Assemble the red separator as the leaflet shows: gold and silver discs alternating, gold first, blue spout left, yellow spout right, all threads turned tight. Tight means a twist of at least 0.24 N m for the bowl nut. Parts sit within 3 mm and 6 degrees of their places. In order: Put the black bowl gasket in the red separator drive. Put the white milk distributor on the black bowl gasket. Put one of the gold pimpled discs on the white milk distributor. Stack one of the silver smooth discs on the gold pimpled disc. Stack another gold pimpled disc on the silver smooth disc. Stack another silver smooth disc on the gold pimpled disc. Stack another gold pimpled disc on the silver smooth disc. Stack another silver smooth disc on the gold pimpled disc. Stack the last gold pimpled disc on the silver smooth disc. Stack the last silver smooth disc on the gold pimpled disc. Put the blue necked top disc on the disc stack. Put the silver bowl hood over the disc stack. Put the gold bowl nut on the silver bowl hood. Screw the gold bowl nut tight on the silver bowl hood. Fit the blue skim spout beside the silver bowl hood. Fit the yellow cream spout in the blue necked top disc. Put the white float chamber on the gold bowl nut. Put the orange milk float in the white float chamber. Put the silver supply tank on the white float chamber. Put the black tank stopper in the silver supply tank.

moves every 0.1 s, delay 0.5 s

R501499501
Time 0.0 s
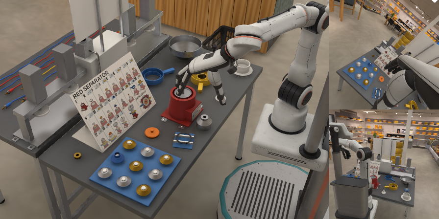C541 R535732535501600500407501536136t521485675i530648677m506649678r482650673l460647646e643684594

hold
Ri501500500m501500500r500485502l500497502
Ri503500500m502500500r501441491l502469509
Rm503500500r502416458l509424494
Ri503501500r503429424l511413454
Rr501467433l506445432
R500500501r501494465l502484452
Rr501500492l499503479
Ri500499500r501501498l501501494
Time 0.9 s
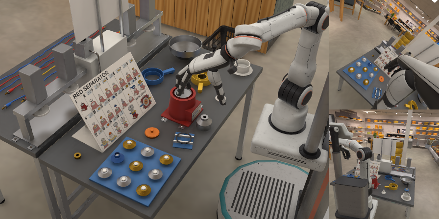C541 R535732535501600500407501536136t521485675i532648677m507649678r483608670l461627654e643684594

R499499511500502500500t500506502i500494501m500494500l501501495
R497498526500506501500t500511502i500489501m500488500
R495500540500510501500t500511501i500494499m500488500
R494505549500512500500t500505501i500504499m500500501r500500499
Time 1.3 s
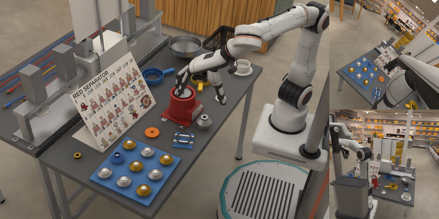C541 R535732534501600500407501536136t521484675i534648677m509649678r485557596l469554590e643684594

R495511551500513500500t500517501i500498500m500494500r500500496l500501497
R497513552501513500500t500501499i500498499m500498499r500499500l501500500
R498514553501513500500t500510501i500494500m500492499r500500499l501500499
R499515553501514500500t500492499i500505499m500501500r500500502l500500502
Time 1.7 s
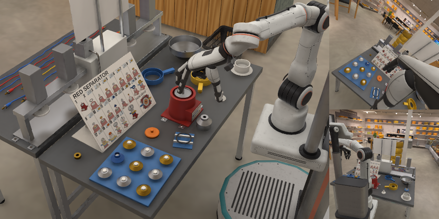C541 R533732542500600500409500542125t522492677i534637680m509640678r486557594l470555585e644684595

R501516552502514501500t500498500i500501500m500500501l500500501
R503516552502514501500t500494498i500500499m500503500
R505516552502514500500t500497499
R506515552502514500500
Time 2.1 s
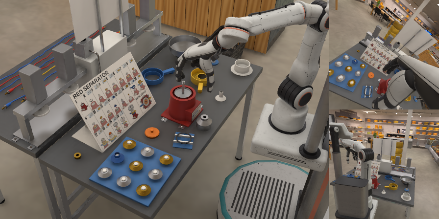C541 R531737564500600499419501558111t522503677i533635679m509635678r486557593l470556584e649685598

R508516551502514500500
R511516551502514500500
R512516550502514500500
R514516551502515500500
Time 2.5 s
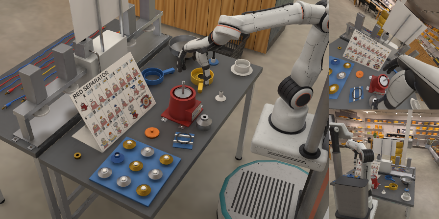C541 R532744586500600498433501574116t522499677i534636678m509636678r486557594l470555585e654685598

R515516550502515500500
R517516548502514500500
R519516548502514500500
R522516547502514500500
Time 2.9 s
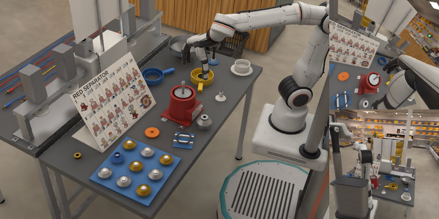C541 R535751608500600498450502586118t521497677i534636678m509636678r486557594l470555585e658686596

R523516546502514500500
R525517546502515499500
R526518545502515499500
R527517543502514500500
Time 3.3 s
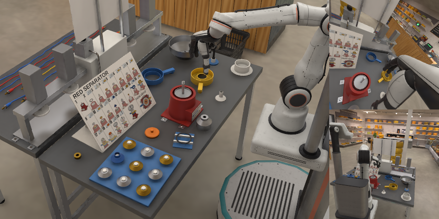C541 R542759629500600498469502595118t521497677i534636678m509636678r486557594l470555585e659686593

R529517542502514500500
R530517541502514499500
R532518540502514499500
R533519539502513499500
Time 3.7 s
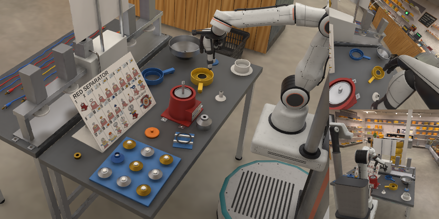C541 R552766649500600498491502600118t521497677i534636678m509636678r486557594l470555585e658686590

R534519537502513499500
R534520536501513499500
R535522535501513499500
R535523534502512499500
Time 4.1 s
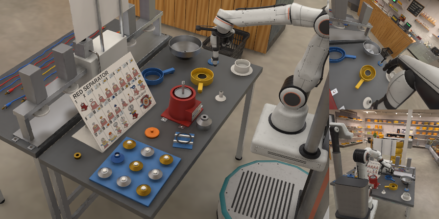C541 R565774667499600498512502599118t521497677i534636678m509636678r486557594l470555585e655685588

R532522529502511499500
R525519521502508499500
R515513512502505499500
R506506504
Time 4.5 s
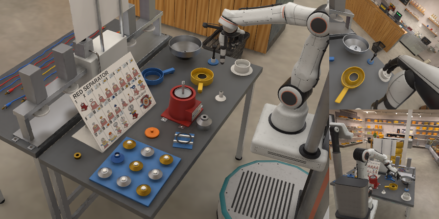C541 R579782684499600498531502595118t521497677i534636678m509636678r486557594l470555585e649685588

hold
hold
hold
B500502500
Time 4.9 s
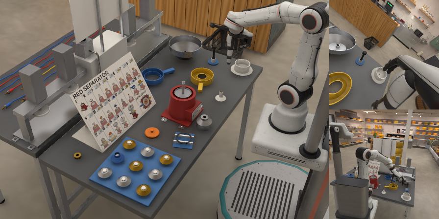C541 R592791695499600498544502590118t521497677i534636678m509637678r486557594l470555585e644684593

B501508500
R500499500 B503516500
B504524500
B505531500
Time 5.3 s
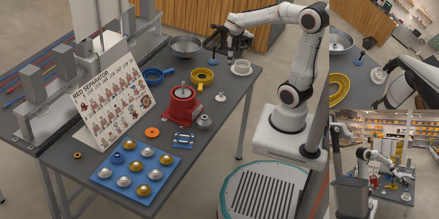C541 R592792695500600500545500590118t521497677i534636678m509636678r486557594l470555585e643684593

B506538500
B507544500
B508549501
B509555501
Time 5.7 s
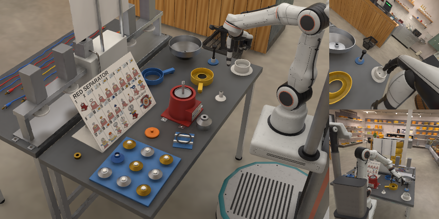C541 R590792691500600500545501590118t521497677i534636678m509636678r486557594l470555585e641684590

B509560500
B510564500
B510567500
B511569500
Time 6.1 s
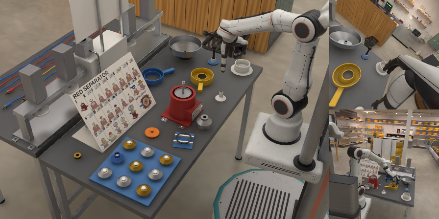C541 R581792676500600500545501590118t521497677i534636678m509636678r486557594l470555585e633684576

B511570500
B511570501
B511569501
B511567500
